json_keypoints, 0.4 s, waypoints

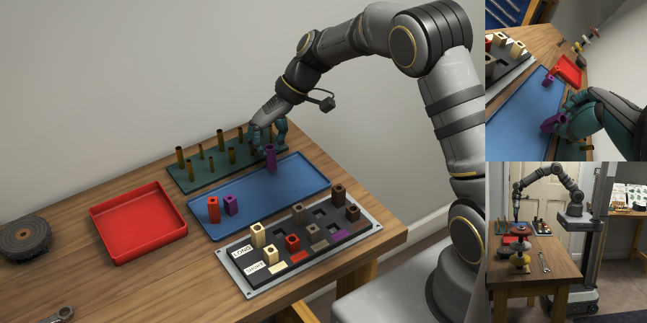R 531 70 902, 0 0 -100, 26 96 0, 14, tips 13 25 104, 20 52 105, 5 52 105. Base. Camera -251 511 1673, 67 -33 -67, -50 -86 -8
{"arm": {"points": [530.4, 70.3, 1021.7, 526.3, 53.8, 901.7, 535.4, 86.8, 901.8], "thumb": [13.2, 25.2, 104.0], "index": [19.6, 52.4, 104.9], "middle": [5.5, 51.6, 105.1]}, "base": [0.0, 0.0, 0.000]}

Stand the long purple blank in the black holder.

{"arm": {"points": [421.0, 60.1, 1046.1, 421.6, 51.8, 926.0, 422.6, 71.8, 926.3], "thumb": [14.0, 38.2, 100.0], "index": [18.8, 46.0, 103.0], "middle": [5.0, 45.8, 102.7]}, "base": [-0.2, 0.0, 0.000]}
